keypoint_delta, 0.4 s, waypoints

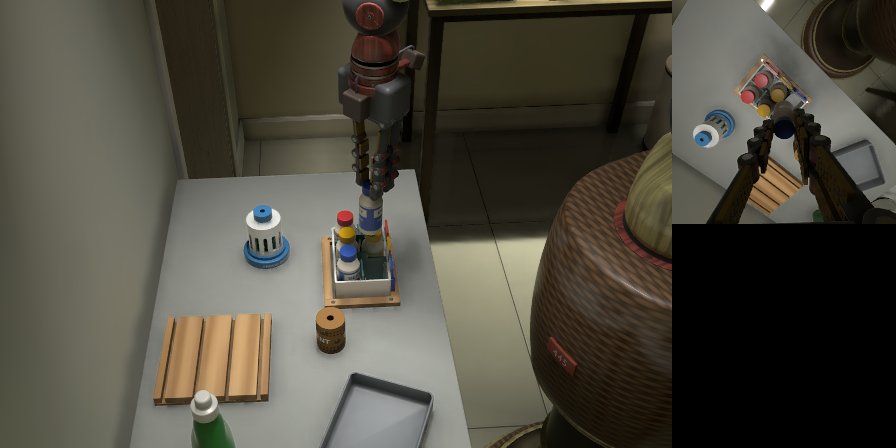R 40 693 887, 0 100 1, 74 1 -67, 25. Base. Camera 914, -1 66 75, 100 2 0

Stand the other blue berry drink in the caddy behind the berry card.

R507540483504499493496499501 B500500500
